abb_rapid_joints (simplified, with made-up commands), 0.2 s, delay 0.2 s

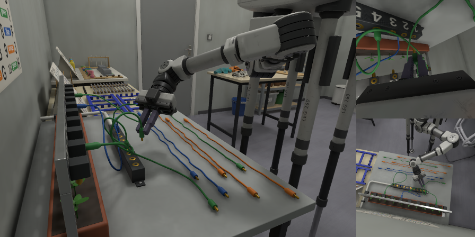R joints -60 108 103 125 -47 -87 65, 771 116 128, 60 52 -61, -66 75 -2, 12. Torso joints 602. Base. Camera 950 688 370, -42 -84 -33, -90 44 3
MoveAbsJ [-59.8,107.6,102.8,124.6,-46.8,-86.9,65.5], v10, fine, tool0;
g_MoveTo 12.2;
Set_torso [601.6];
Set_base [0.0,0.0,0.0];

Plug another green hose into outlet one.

MoveAbsJ [-58.3,104.6,110.4,119.8,-37.9,-82.5,64.9], v200, fine, tool0;
g_MoveTo 0.0;
